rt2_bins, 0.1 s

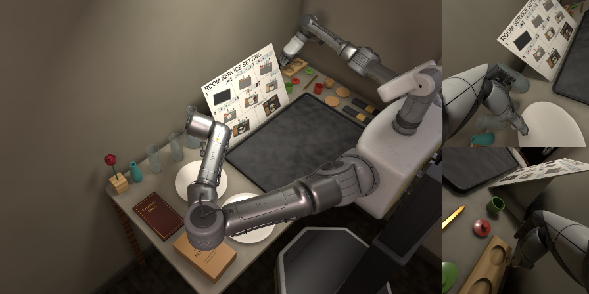R 765 -415 60, 24 -3 -97, 2 100 -2, 29, tips 13 19 134, 16 82 136, 6 47 80, -11 44 71. L 602 294 194, 0 0 -100, -83 55 0, 104, tips 9 10 133, 25 -112 135, 6 -113 135, -11 -113 131. Base. Camera -105 870 1282, 45 -43 -78, -69 -72 0

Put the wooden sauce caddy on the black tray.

0 127 128 127 129 131 113 184 128 128 128 128 128 128 128 128 128 128 128 128 128 128 128 128 128 128 0 128 128 128 128 128 128 128 128 128 128 128 128 128 128 128
